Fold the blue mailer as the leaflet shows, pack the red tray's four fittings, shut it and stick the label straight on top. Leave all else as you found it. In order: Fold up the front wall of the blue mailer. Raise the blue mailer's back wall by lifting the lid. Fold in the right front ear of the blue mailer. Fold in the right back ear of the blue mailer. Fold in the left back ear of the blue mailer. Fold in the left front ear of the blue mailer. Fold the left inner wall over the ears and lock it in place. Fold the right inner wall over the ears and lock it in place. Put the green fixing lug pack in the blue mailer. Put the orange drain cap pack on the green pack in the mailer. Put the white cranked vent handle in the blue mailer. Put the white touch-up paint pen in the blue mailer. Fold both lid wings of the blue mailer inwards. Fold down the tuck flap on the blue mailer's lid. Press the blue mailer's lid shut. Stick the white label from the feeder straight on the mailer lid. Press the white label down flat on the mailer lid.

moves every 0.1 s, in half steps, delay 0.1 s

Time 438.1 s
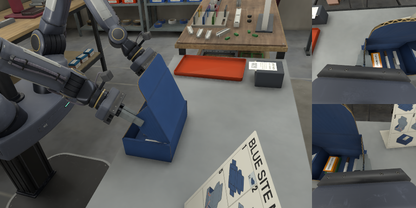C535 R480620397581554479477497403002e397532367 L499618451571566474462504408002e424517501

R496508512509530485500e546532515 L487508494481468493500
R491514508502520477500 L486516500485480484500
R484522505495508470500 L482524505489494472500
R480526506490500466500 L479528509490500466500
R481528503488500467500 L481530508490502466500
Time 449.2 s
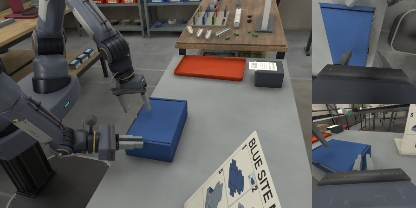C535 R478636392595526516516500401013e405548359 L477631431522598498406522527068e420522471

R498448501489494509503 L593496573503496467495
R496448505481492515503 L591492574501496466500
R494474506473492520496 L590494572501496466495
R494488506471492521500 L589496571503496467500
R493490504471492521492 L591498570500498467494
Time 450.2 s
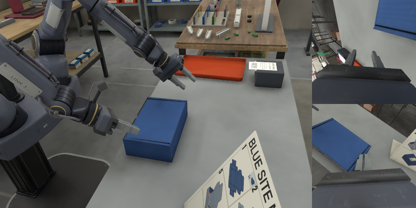C535 R475625394577564509537467413004e391520380 L527630467572569494434571522042e431532469

R491490504476486523495 L589502566484508468494e567552533
R491490504478484524500 L587502563485508469500e569554548
R492490505480484525500 L586502566485508469495e568562553
R492490505480482525500 L587502567484510468500
R491492504483482525500 L586502566485510469495
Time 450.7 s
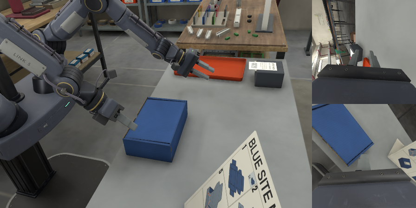C535 R473623395559580505557462427000e387516389 L551631485587544479458590515031e449547481

R491490504486480526500 L586502566485508469500
R489492505487478528500 L579500558486508471500
R489492505489478527500 L548500538491506479500
R489492505490478528500
R489490505491478527500
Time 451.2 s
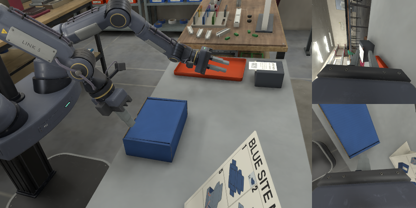C535 R472621396539592504576470443000e388516388 L567632497592525471477597508026e459563493

R491490504491476527500
R491492504493476529500
R489490505491476530500
R488490503490476528500
R489490502490478525500
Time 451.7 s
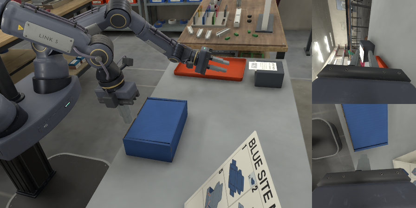C535 R469618398510599501594491466000e395521388 L567632496593524471477597508026e459563493

R494494502495488515500
R496496501499496506500
R497498499
hold
hold
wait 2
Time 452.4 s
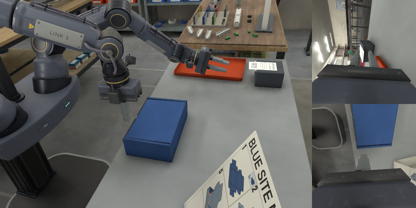C535 R468617398503600499596497471000e397522389 L567632496593524471477597508026e459563493

L500496500
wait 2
L497498499
hold
B503504500
B509515500
B516528500
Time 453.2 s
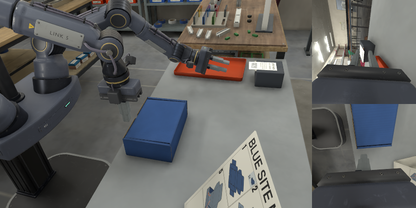C535 R469617398503600500596497471000e398522389 L567631497593524471477597508026e459563494

B521538500
B522540500
B519533500
B513521500
hold
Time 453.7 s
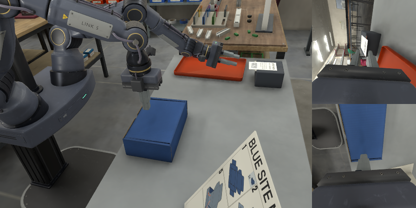C535 R484617413503600499596497471000e413522403 L583632511593524471477597507026e474563508

hold
hold
hold
hold
hold
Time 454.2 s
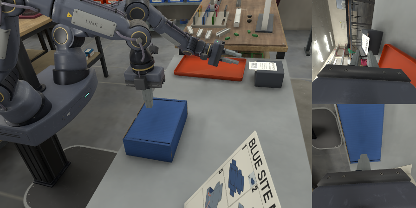C535 R485617413503600499596497471000e414522404 L584631512593524471477597508026e476563509

hold
L524520489498500494500
L550538482496498491500
L550536482497498492500
L539512486498500494500
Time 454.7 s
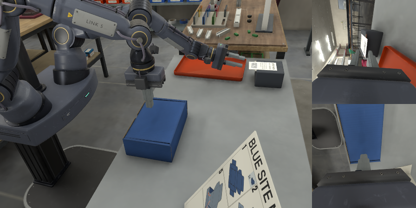C535 R486617414503600499596497471000e414522404 L591637509594520471481598506026e479575510

L533500488
L529498490499500498500
L516498495
L503500498
hold
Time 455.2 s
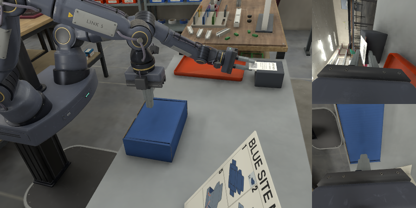C535 R486617414503600499596497471000e414522404 L598638507594518471483598505026e480582511

L497498499500498500474
hold
hold
hold
hold
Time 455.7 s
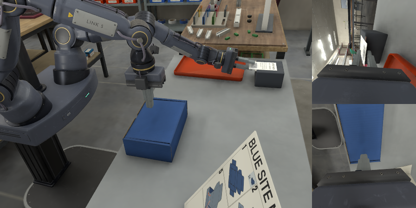C535 R485617414503600499596497471000e414522404 L598638507594518471483598505005e480582511

hold
hold
hold
hold
hold
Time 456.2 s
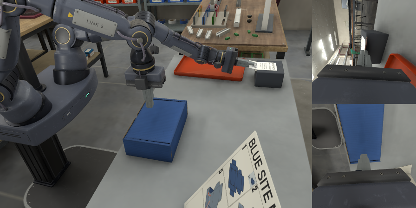C535 R485617413503600499596497471000e414522404 L598637507594517471484599505000e480582511

L498486501498500494500
L497468502497500488500
L494438502496500486500
L486424497496500486500
L468436480497500488500
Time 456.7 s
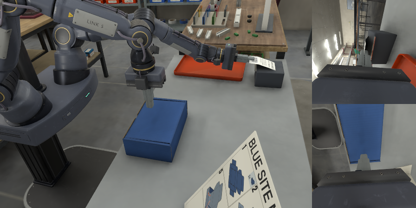C535 R486617414503600499596497471000e414522404 L598629507595509471492600503000e479579511

L447462463
L430482448
L418494441501500502500
L412498435
L410500435499502503500
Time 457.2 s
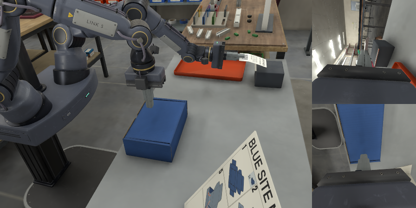C535 R485617413503600499596497471000e414522404 L579622494596506471495600502000e473559499

L412500435499502503500
L412500435502500503500
L412500435
L412500435501500502500
L411502434499500503500
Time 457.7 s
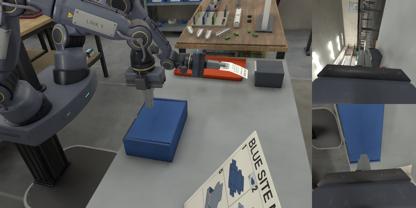C535 R485617413503600499596497471000e414522404 L555622477595508471492600503000e463548487

L412502435501500504500
L412500435
L413500437501500502500
L413500437501500502500
L412500435501500502500
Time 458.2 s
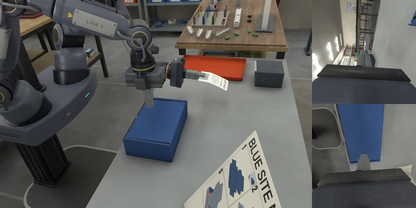C535 R485617413503600499596497471000e414522404 L532623460595511471489599503000e451542475

L413500437501500502500
L413500437501500504500
L413500437
L412500435
L413502437501500502500
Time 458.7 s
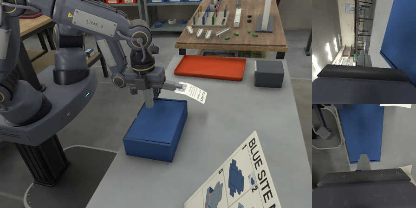C535 R485617413503600500596497471000e415522404 L508623443595514471487599504000e437538464

L413500437502500503500
L412500438
L412500438499502503500
L412500435499502503500
L421500442499500503500
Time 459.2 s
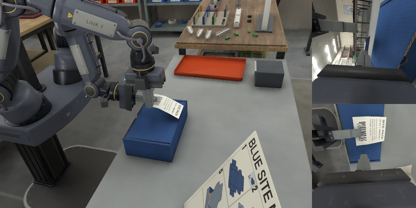C535 R485617413503600500596497471000e415522404 L485623426594516471484599505000e420537456

L451500465501500502500
L481500489
hold
hold
hold
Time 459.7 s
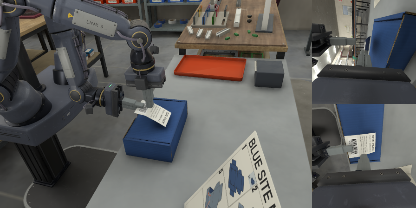C535 R485617413503600500596497471000e415522404 L479624422594517471484598506000e416537455

hold
L499498503
L501498504
hold
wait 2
R500514507 L500510500501498504500
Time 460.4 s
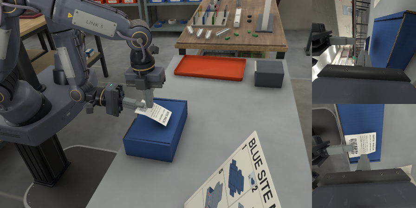C535 R485617413503600500596497471000e415522404 L479624422594517471484598506000e416537455

R503528512 L500522500502498511500
R505534516 L500528500503500512500
R504532514 L500528500503500512500
R503532515500502500500 L500528500503500512500
R504534514 L500526500503498512514
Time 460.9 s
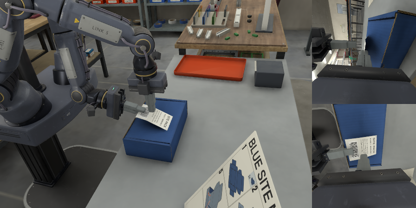C535 R487625416503600500596497471000e419526406 L479630421592527472474596508000e419538455

R504534514 L500516500
R503532512 L500504500501500502500
R501530509
R501530504
R498530501
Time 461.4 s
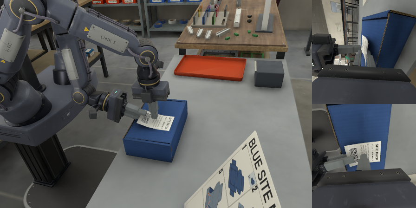C535 R488634419503600500596497471000e424530407 L479633421591531473470595509014e420539455

R498528501 L495498503
R498516501 L477492508501500504500
L450486516501500509500
R502506499499500498500 L426474522504500517500
L426472522506500520500
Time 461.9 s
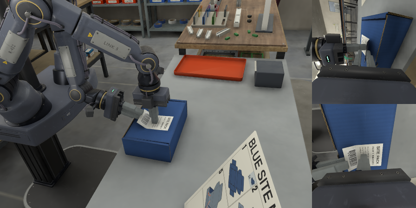C535 R487638419503600500596497470000e425531408 L472631423589536473466593510014e416533459

L452480515504500514500
hold
hold
hold
hold
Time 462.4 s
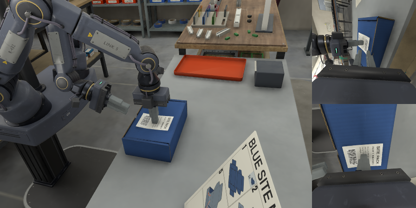C535 R488638419503600499596497470000e426531408 L464628426586544474458590513014e414528463

R500494500 L498498501
R500482500
R498480501
R498486504500500500540
R499492503500500500540
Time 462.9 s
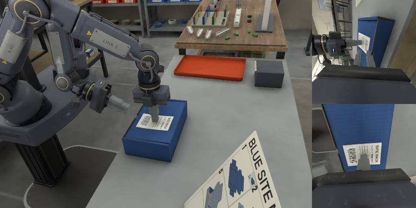C535 R488636419503600499596497471000e424530407 L464628426586544474458590513014e414527463

R500496500500500500540
R498498501500500500540
R498498501500500500540
R498498501499500498540
R498498501499500498540
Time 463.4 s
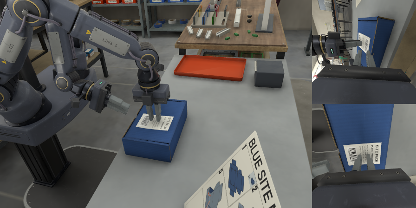C535 R488635419503600499596497470022e424530407 L464628426586544474458590513014e414527463

R498498501500500500536
hold
hold
R499500503
R499504503
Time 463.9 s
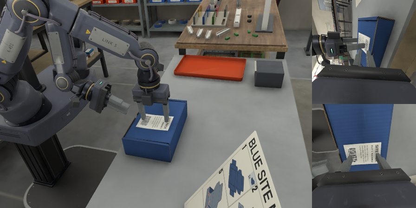C535 R488635419503600499595497470072e424530407 L464628426586544474458590513014e414527463

R498506501499500503500
R497508499501500504500
R498510501
R498512501501500502500
R498510501
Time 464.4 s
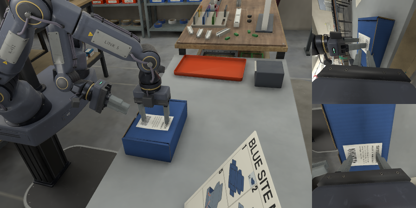C535 R488637419501600500596499471072e426531407 L464628426586544474458590513014e414527463

R498508501499500498500
R498506501498500497500
R498506501498500494500
R498504501498500494500
hold
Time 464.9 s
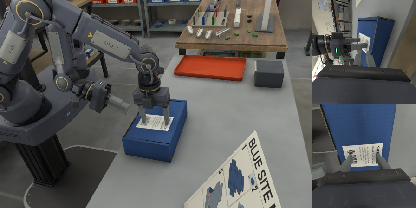C535 R488638419504600499595496471072e425530408 L464628426586544474458590513014e414528463

hold
R497464499500500500503 L508484531498502504515
R496424493501500502504 L516468561494504509531e530458564
R492410477501500502500 L519462576492504510500e535450582
R485420455 L518462574494502509540e528454587
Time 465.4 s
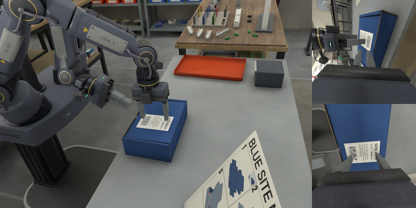C535 R487628418504600499595496471075e419525406 L467624434584546471455589511015e419520474

R480428437 L518464572494502509538e521458594
R478436438 L517466566493504507500
R486460461 L510478544
L501492516498500501500
hold
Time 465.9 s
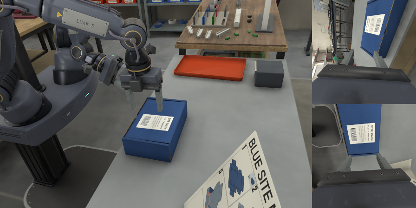C535 R483613405504600499595496470076e410521400 L471616449580550467450586508060e422513492

R498500501 L500500500
R498498501
hold
hold
hold
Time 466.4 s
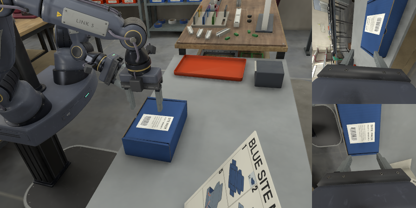C535 R483613404503600499595497470076e411521400 L471617449580550467450586508060e422513492

hold
hold
hold
hold
hold
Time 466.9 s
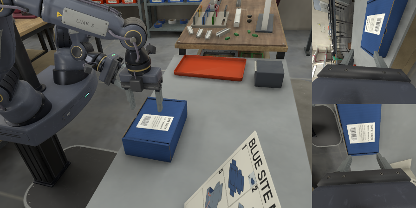C535 R483613405503600499595497470076e411521400 L471617449580550467450586508060e422513492

done
